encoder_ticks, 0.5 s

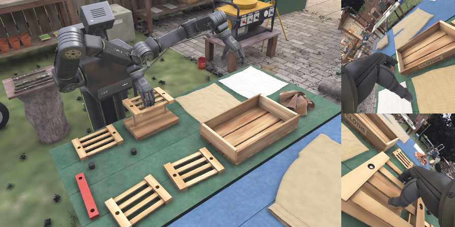R joints 141 1 -108 126 93 -69 124, 340 64 138, 0 0 -100, 100 -5 0, 50, tips 12 9 104, 17 71 105, 3 72 105, -11 72 102, -23 68 92. L joints 157 79 -131 99 -93 81 -151, 477 455 251, 0 -1 -100, -98 -21 0, 81, tips 13 10 103, 18 -89 104, 3 -90 105, -11 -90 102, -24 -88 86. Torso joints 579. Base. Camera 1284 -450 858, -66 44 -60, 59 80 -6
3657,2062,821,3480,3105,1260,3460,50,12,9,104,17,71,105,3,72,105,-11,72,102,-23,68,92,3839,2946,557,3179,993,2968,331,81,13,10,103,18,-89,104,3,-90,105,-11,-90,102,-24,-88,86,579,0,0,2048

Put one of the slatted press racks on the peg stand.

3656,2049,805,3486,3090,1276,3479,35,14,46,93,17,51,102,3,59,102,-11,66,101,-23,68,92,3839,2947,557,3180,993,2968,331,81,13,10,103,18,-89,104,3,-90,105,-11,-90,102,-24,-88,86,580,0,0,2048
